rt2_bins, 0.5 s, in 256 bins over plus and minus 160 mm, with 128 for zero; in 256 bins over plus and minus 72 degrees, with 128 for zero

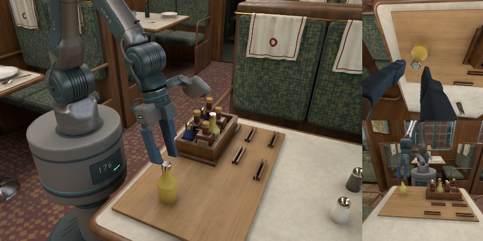R 501 -41 161, 30 -4 -95, 12 99 0, 39. Base. Camera 901 -526 619, -52 69 -50, 80 60 -1

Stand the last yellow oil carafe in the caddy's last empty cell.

0 128 126 125 128 128 127 145 128 128 128
